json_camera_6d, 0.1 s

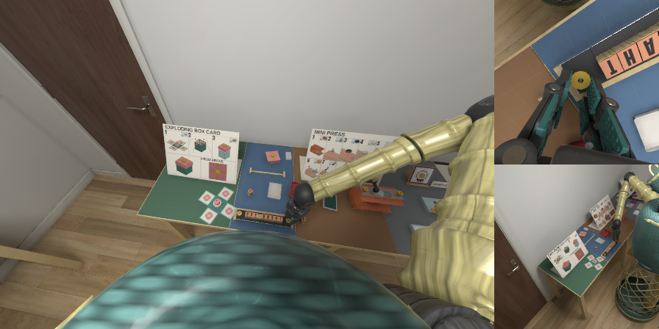R 212 253 784, 0 62 78, -56 -65 51, 22. Base. Camera 820, 0 -62 -78
{"arm": {"position": [0.212, 0.253, 0.784], "rotation": [-0.829, 0.436, -0.351, -0.560, -0.650, 0.514], "gripper": 0.022}, "base": [0.000, 0.000, 0.000]}

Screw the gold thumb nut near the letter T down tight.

{"arm": {"position": [0.216, 0.260, 0.779], "rotation": [-0.985, 0.134, -0.111, -0.174, -0.772, 0.611], "gripper": 0.017}, "base": [0.000, 0.000, 0.001]}
